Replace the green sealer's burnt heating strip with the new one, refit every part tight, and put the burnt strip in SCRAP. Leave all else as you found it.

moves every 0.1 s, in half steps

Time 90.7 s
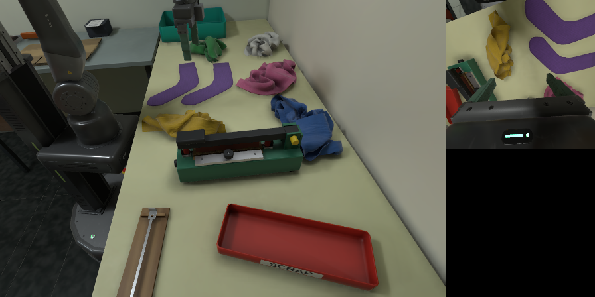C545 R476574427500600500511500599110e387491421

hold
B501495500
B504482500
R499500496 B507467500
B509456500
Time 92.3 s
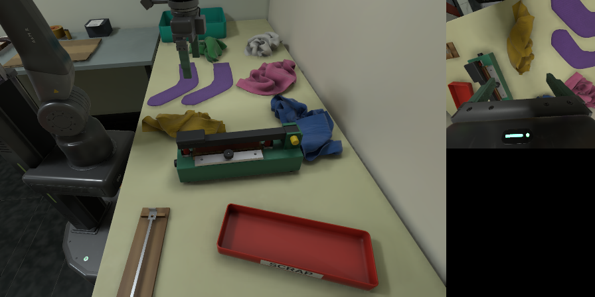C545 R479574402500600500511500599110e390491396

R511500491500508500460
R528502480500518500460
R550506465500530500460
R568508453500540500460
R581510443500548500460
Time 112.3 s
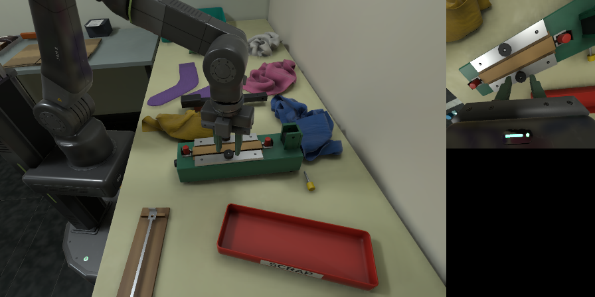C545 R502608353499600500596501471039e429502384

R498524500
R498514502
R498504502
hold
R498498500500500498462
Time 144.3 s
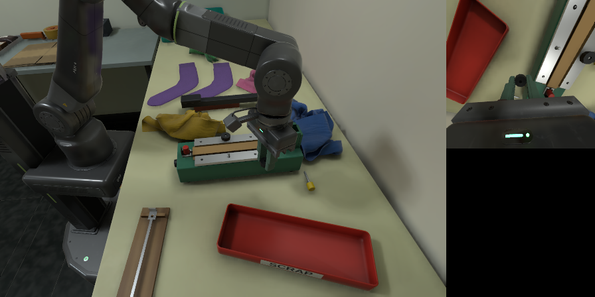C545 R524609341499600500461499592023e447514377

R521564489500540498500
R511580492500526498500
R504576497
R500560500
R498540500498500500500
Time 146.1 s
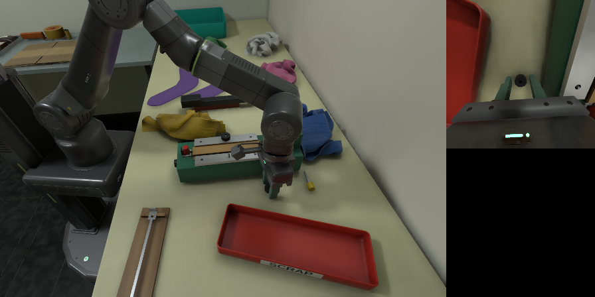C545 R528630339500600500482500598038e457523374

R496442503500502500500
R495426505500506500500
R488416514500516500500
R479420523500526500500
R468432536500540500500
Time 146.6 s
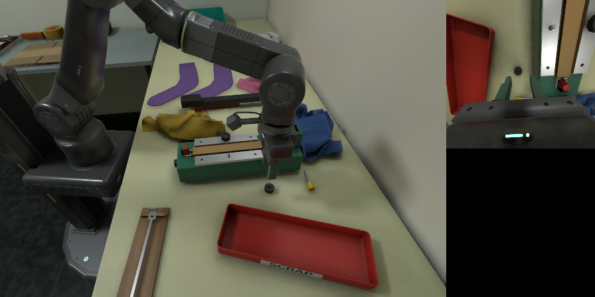C545 R525611342500600500493500600038e448515377

R458448548500554500500
R446466562500570500500
R436480569500580500500
R433490573500584500500
R435494573500584500500
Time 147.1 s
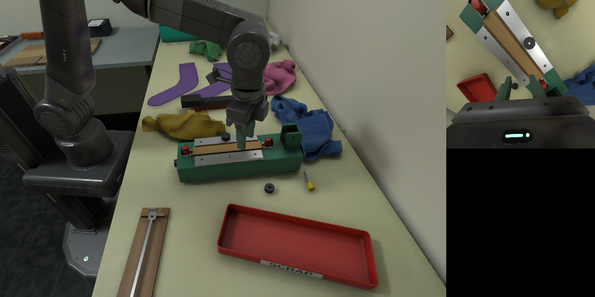C545 R511603358500600500555500583038e432503386

R442498564502576500500
R452502551502562500500
R468512532500540500500
R484518518500522500500
R493512507
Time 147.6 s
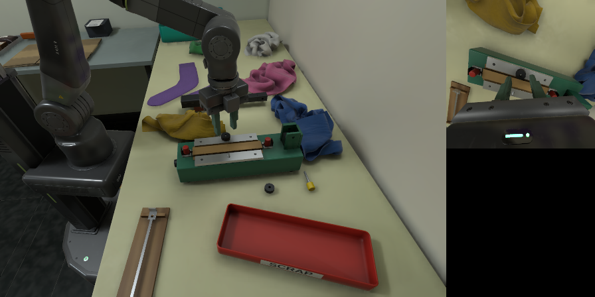C545 R500605370500600500588500547038e423499391

hold
R498500500
hold
hold
hold
R498512500
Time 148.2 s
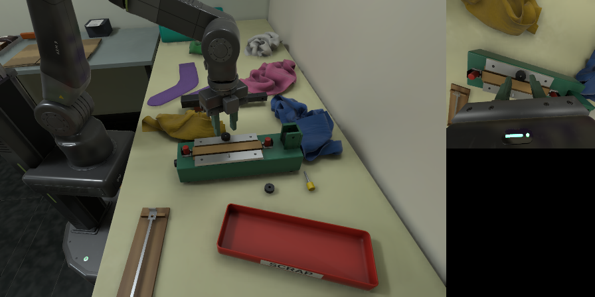C545 R500605370500600500588500547038e423499391

R498526500
R498530500
R498524500
R498514500
hold
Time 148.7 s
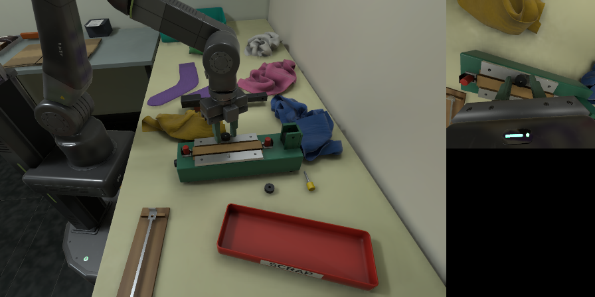C545 R500612370500600500588500547038e426501391

hold
R498498500500500500462
hold
hold
hold
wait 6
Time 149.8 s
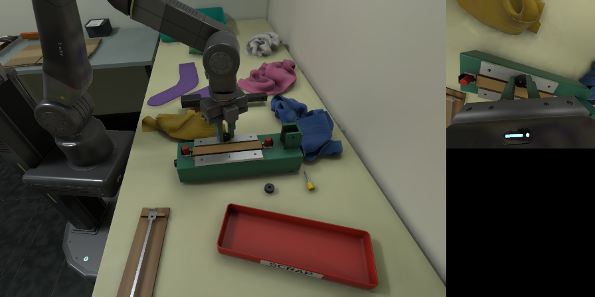C545 R500612370500600500588500547023e426501391

R498498498500452500500
R498498498500402500500
R498498498500384500500
R498498500500384500500
R498498500500384500500
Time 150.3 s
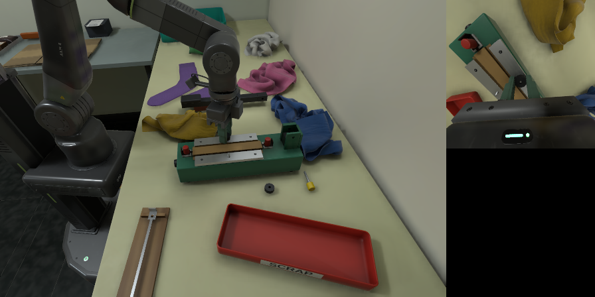C545 R500612370500600500529500596023e426501391

R498498500500382500500
R498498500500382500500
R498498500500384500500
R498498500500384500500
R498498500500382500500
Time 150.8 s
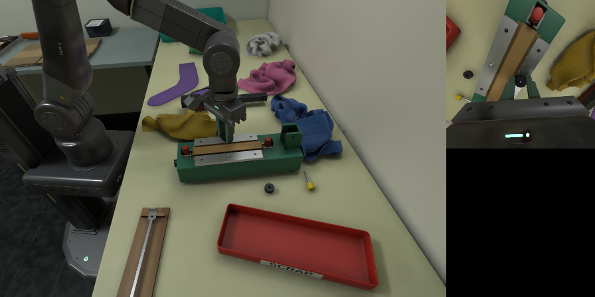C545 R500612370500600500428500569023e426501391

R498498500500382500500
R498498500500384500500
R498498500500384500500
R498498502500382500500
R498498502500382500500
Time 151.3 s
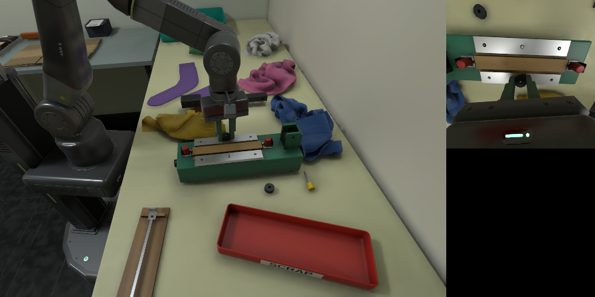C545 R500612370500600500406500467023e427501391

R496498501500384500500
R496498501500384500500
R496498501500390500500
R496498501500432500500
R496498501500476500500
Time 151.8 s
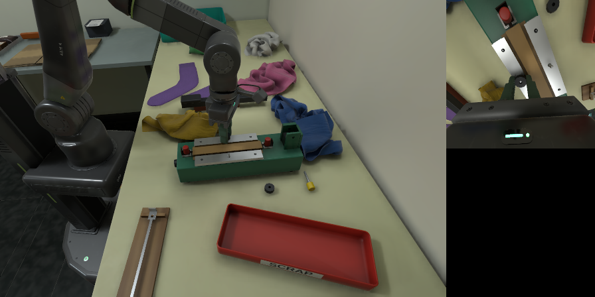C545 R500612370500600500472500404023e426501391

hold
hold
R496498501500500500511
hold
R496498501500502500500
hold
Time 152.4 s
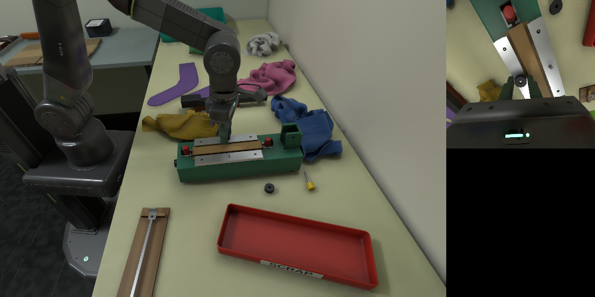C545 R500612370500600500474500404034e426501391

R498498500500508500500
R500500500500548500500
R500500500500590500500
R498498500500608500500
R498498500500612500500
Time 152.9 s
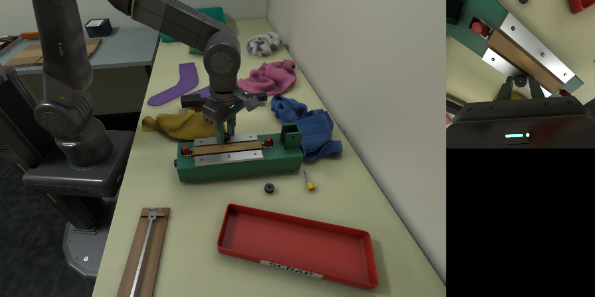C545 R500612370500600500427500432034e427501391

R498498500500612500500
R498498500500612500500
R498498500498612500500
R498500500498612500500
R498500500500612500500
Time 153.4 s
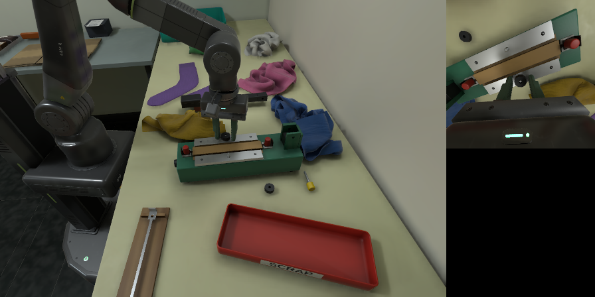C545 R500612370500600500405500530034e427501391

R498498500500614500500
R498498500500614500500
R498498500500612500500
R498498500500612500500
R498498500500612500500
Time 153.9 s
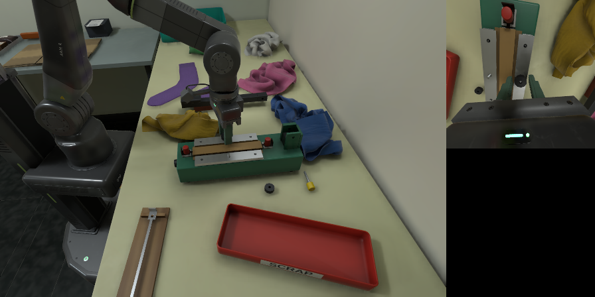C545 R500612370500600500480500598034e427501391

R498500500500612500500
R498500500500612500500
R498498500500612500500
R498498500498612500500
R498498500498612500500
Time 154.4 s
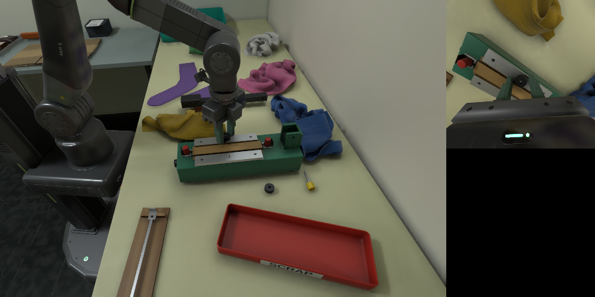C545 R500612370500600500575500566034e427501391

R498500500500612500500
R498498500500614498500
R500498500500614498500
R498498500500612500500
R498500500500612500500
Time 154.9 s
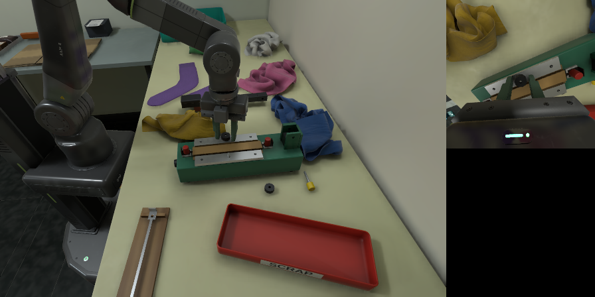C545 R500612370500600500597500476034e426501391

R498500500500612500500
R498498500500604500466
R498498500500566500500
hold
hold
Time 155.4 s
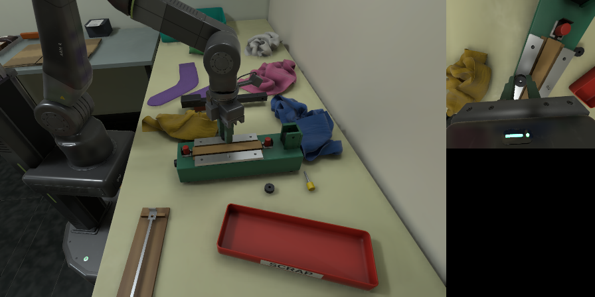C545 R500612370500600500549500413023e427501391

R498498500500492498500
R498498500500454498500
R498498500500410500500
R498498500500390500500
R498498500500388500500
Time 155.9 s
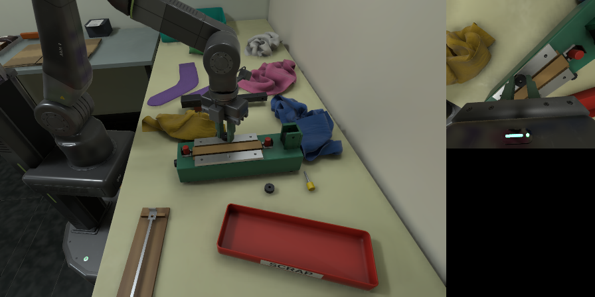C545 R500612370500600500588500452023e426501391

R498498500500388500500
R498498500500388500500
R498498500500388500500
R498498500500388500500
R498498500500388500500
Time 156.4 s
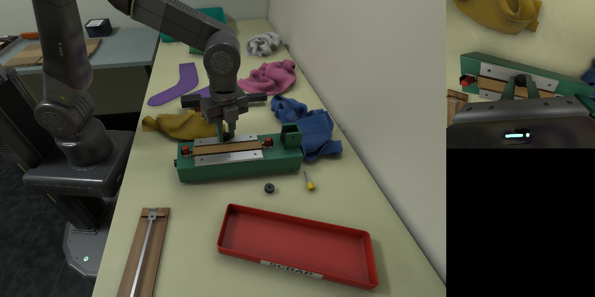C545 R500612370500600500585500552023e426501391

R498498500500388500500
R496498501500388500500
R496498501500386500500
R496498501500386500500
R496498501500388500500
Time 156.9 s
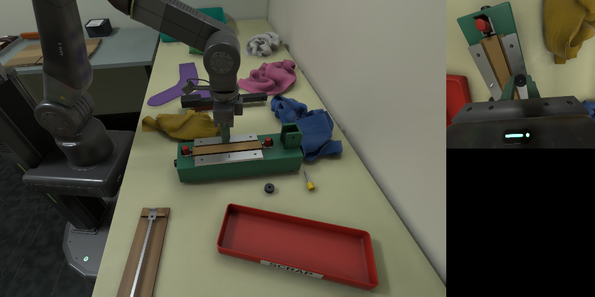C545 R500612370500600500496500600023e426501391

R496498501500388500500
R496498501500388500500
R496498501500388500500
R498498500500388500500
R498498500500388500500
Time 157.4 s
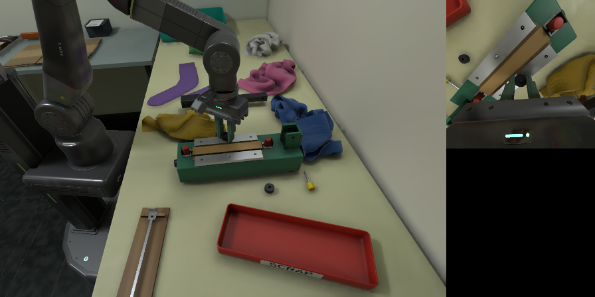C545 R500612370500600500411500546023e426501391

R498498498500388500500
R498498498500386500500
R498498498500386500500
R498498500500388500500
R498498500500388500500
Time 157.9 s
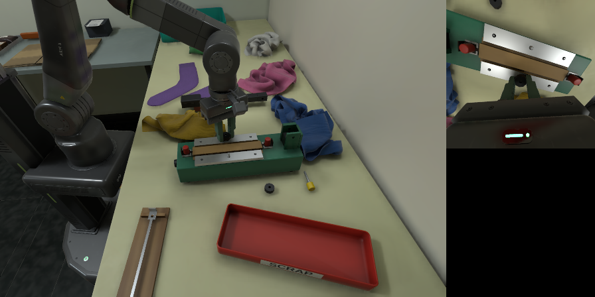C545 R500612370500600500416500445023e426501391

R498498500500388500500
R498498500500396500500
R498498500500434500500
R498498500500476500500
hold
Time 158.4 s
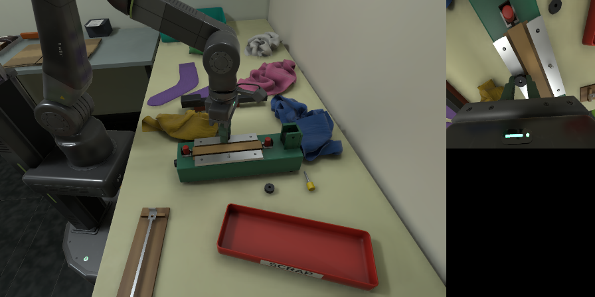C545 R500612370500600500473500404023e426501391

hold
R498498500500500500511
hold
hold
hold
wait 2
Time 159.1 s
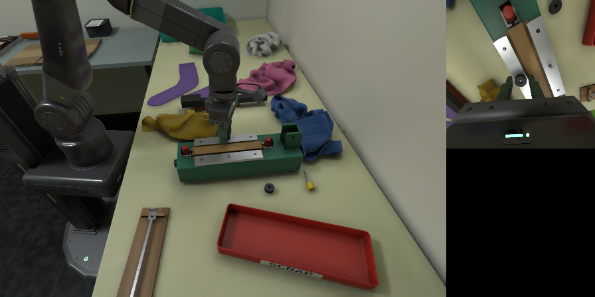C545 R500611370500600500473500404034e426501391

R498500500500526500500
R498500500500570500500
R498498500500600500500
R498498500500610500500
R498498500500614500500
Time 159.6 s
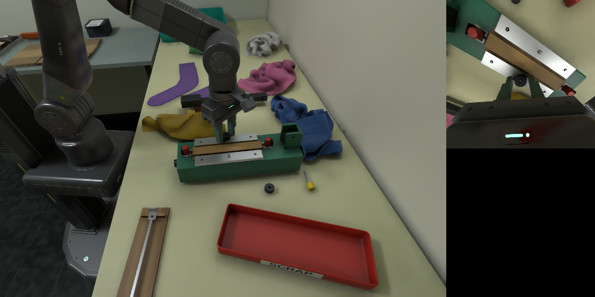C545 R500611370500600500427500432034e426501391

R498500500500614500500
R498498500500612500500
R498498500500612500500
R498498500500612500500
R498500500500612500500
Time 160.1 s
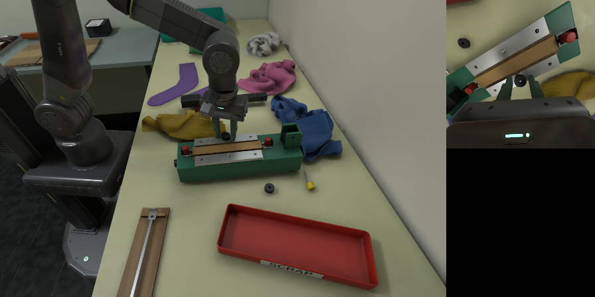C545 R500611370500600500409500541034e426500391

R498500500500612500500
R498498500500612502500
R498498500500612502500
R500498500500612500500
R500498500500612500500
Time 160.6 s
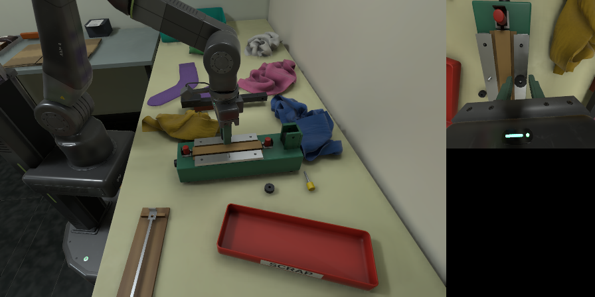C545 R500612370500600500490500600034e426501391

R498498500500614500500
R498500500500614500500
R498500500500612500500
R498498500500612500500
R498498500498612500500
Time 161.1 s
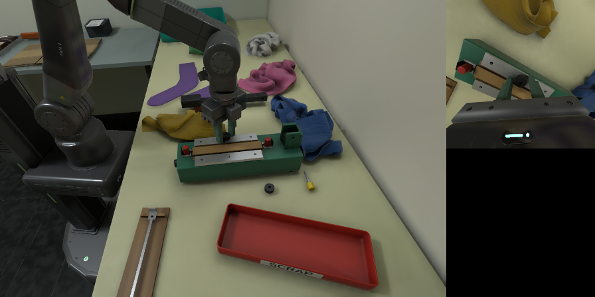C545 R500612370500600500582500557034e426501391

R498498500498612500500
R498500500500612500500
R498498500500612498500
R498498500500612498500
R498498500500612500500
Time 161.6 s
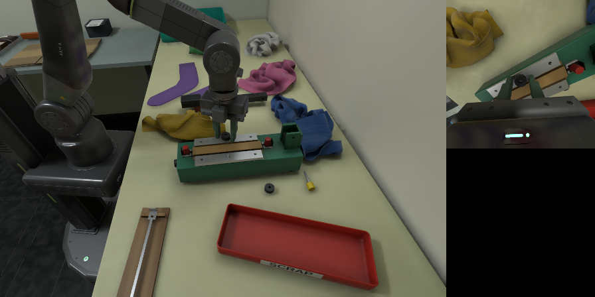C545 R500611370500600500590500457034e426500391

R498500500500612500500
R498500500500588500466
R498498500500542500500
hold
hold
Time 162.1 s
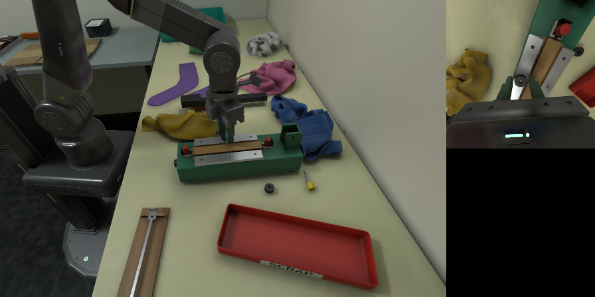C545 R500612370500600500549500413034e426501391

R498498500500500500500
hold
R498498500500476500500
R498498500500430500500
R498498500500398500500
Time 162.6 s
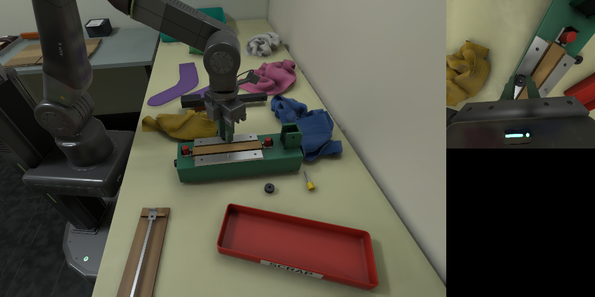C545 R500612370500600500561500421023e426501391

R498498500500388500500
R498498500500388500500
R498498500500388500500
R498498500502388500500
R498498500502388500500
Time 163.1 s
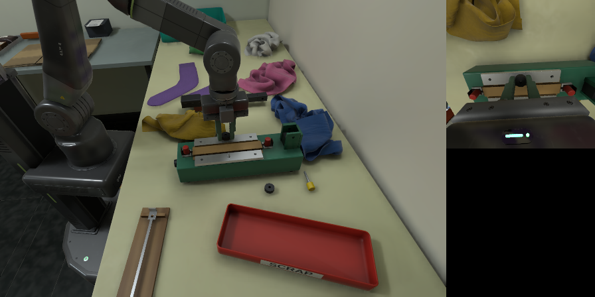C545 R500611370500600500597500523023e426501391

R498498500500388500500
R498498500500388500500
R498498500500386500500
R496498501500386500500
R496498501500388500500
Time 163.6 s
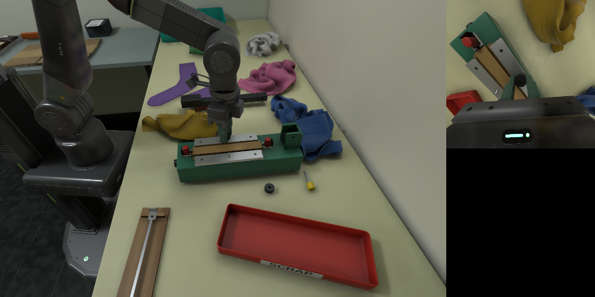C545 R500611370500600500527500596023e426501391

R496498501500388500500
R496498501500388500500
R496498501500388502500
R496498501500388502500
R498498500500388500500
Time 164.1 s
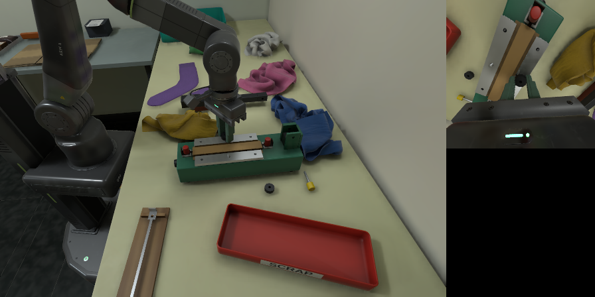C545 R500611370500600500430500571023e426500391

R498498500500386500500
R498498500500386500500
R498498498500388500500
R498498498500388500500
R498498498500388500500
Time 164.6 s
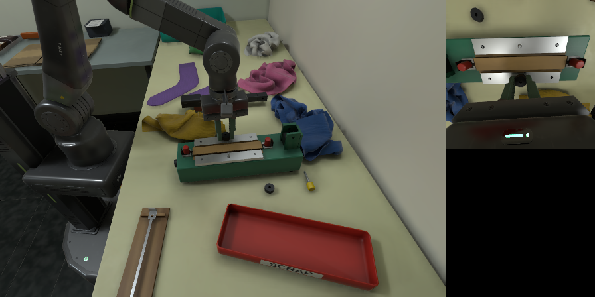C545 R500611370500600500403500474023e426500391

R498498500500388500500
R498498500500388500500
R498498500500386500500
R498498500500412500500
R498498500500458500500
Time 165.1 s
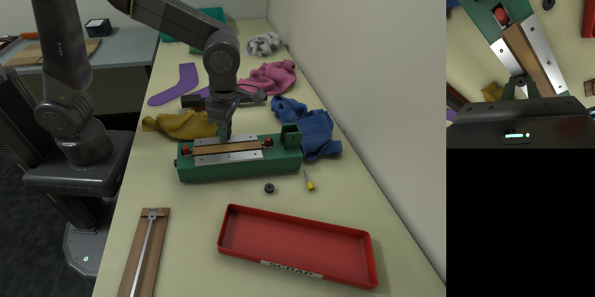C545 R500611370500600500469500405023e426500391

hold
hold
R498498500500500500511
hold
hold
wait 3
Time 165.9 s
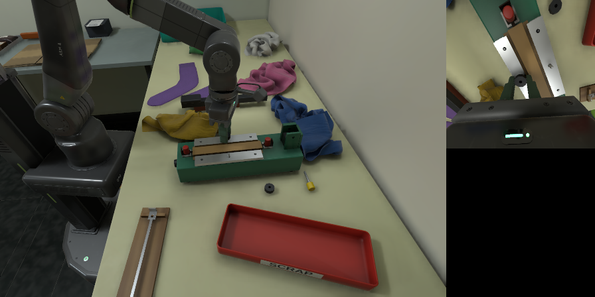C545 R500611370500600500473500404034e426500391

hold
hold
R498500500500508500500
R498500500500546500500
R498498500500588500500
R498498500500608500500
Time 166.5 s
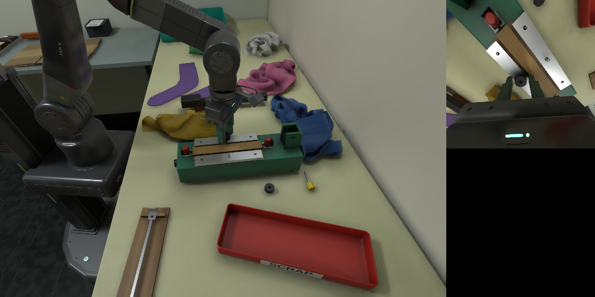C545 R500611370500600500442500418034e426501391

R498498500498612500500
R498500500498614500500
R498500500500614500500
R498498500500612500500
R498498500500612500500
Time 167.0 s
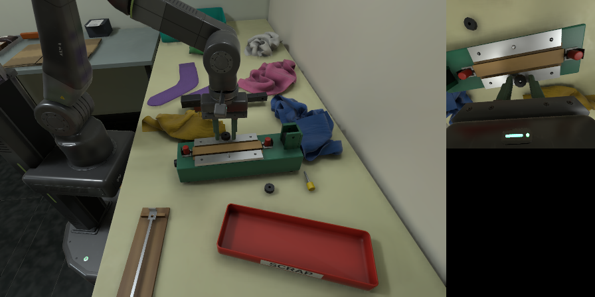C545 R500611370500600500401500510034e426501391

R500498500500612500500
R498498500500612500500
R498498500500612500500
R498498500500612500500
R498500500500612500500
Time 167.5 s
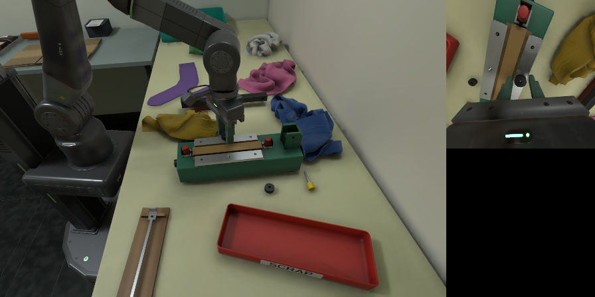C545 R500611370500600500460500592034e426501391

R498500500500612500500
R498498500500612500500
R498498500500614500500
R498498500500614500500
R498498500500612500500
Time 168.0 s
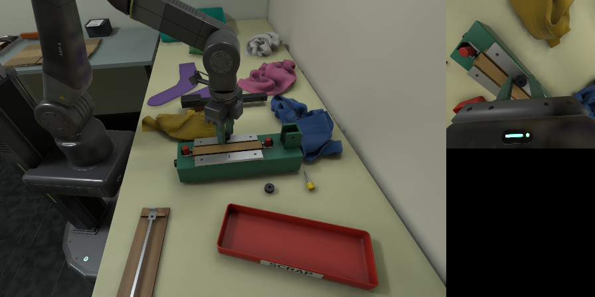C545 R500611370500600500560500580034e426500391

R498498500500612500500
R498500500500612500500
R498500500500612500500
R498498500500612500500
R498498500500612500500
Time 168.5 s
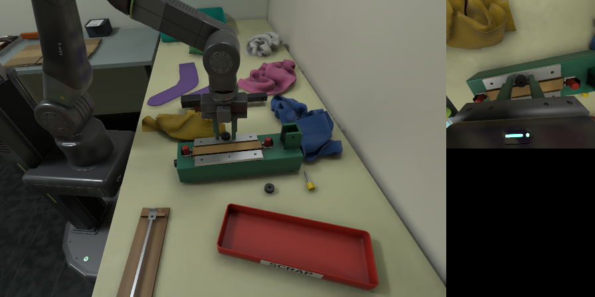C545 R500611370500600500599500487034e426500391

R500498500500612500500
R500500500500612500500
R498500500500604500466
R498498500498566500500
R498498500498524500500
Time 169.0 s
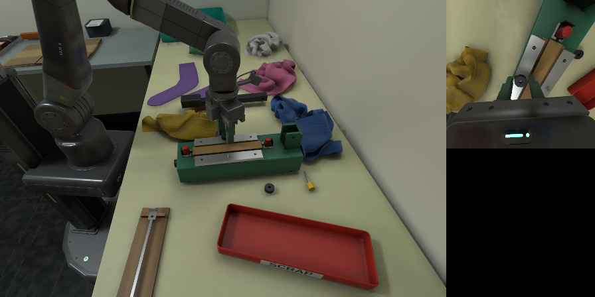C545 R500611370500600500550500414024e426501391

hold
R498498500500492500500
R498498500500452500500
R498498500500410500500
R498498500500392500500
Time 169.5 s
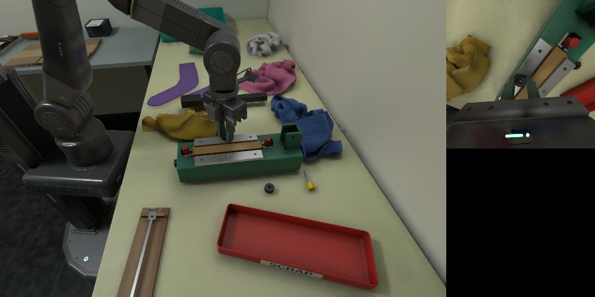C545 R500611370500600500576500435023e426501391

R498498500502388500500
R498498500502388500500
R498498500500388500500
R498498500500388500500
R498498500500388500500
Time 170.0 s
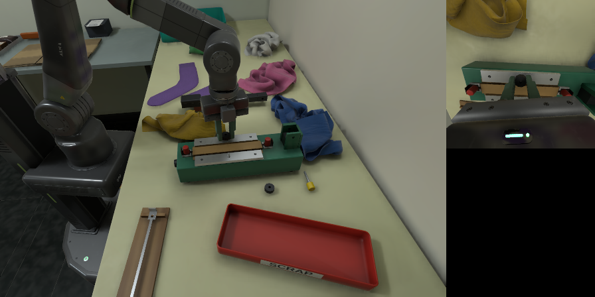C545 R500611370500600500594500533023e426501391

R498498500500388500500
R498498500500386500500
R498498500500386500500
R498498500500388500500
R498498500500388500500
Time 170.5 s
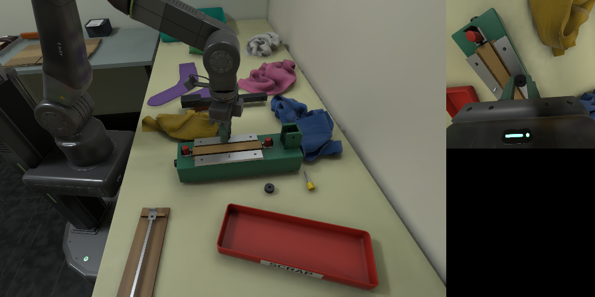C545 R500611370500600500517500599023e426500391

R498498500500388500500
R498498500500388500500
R498498500500388500500
R498498500500388500500
R498498500500386500500
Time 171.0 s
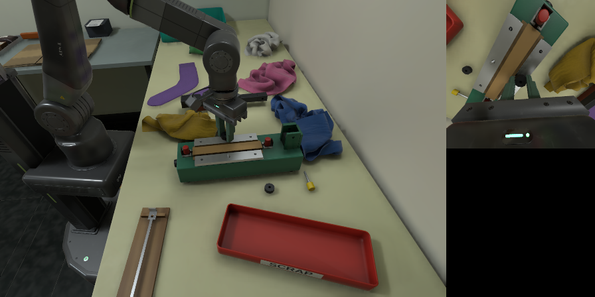C545 R500611370500600500423500564023e426500391

R498498500500386500500
R498498500500388500500
R498498500500388500500
R498498500500388500500
R498498500500388500500
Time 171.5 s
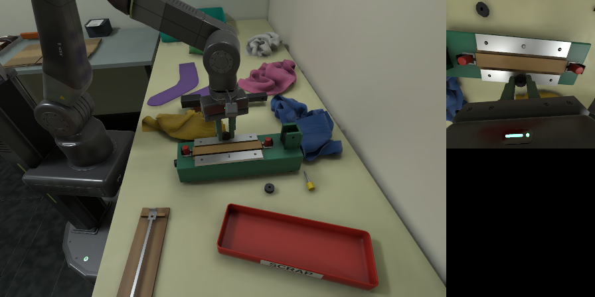C545 R500611370500600500407500464023e426500391

R498498500500388500500
R498498500500386500500
R498498500500394500500
R498498500500434500500
hold
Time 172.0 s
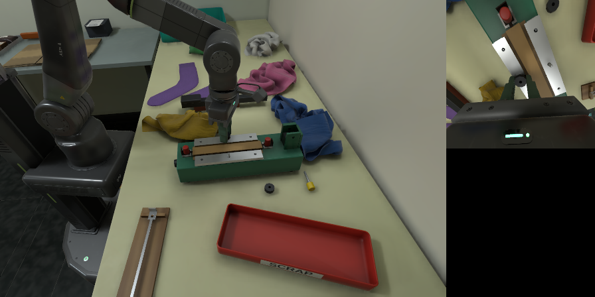C545 R500611370500600500472500404023e426500391

hold
hold
R498498500500500500511
hold
hold
hold
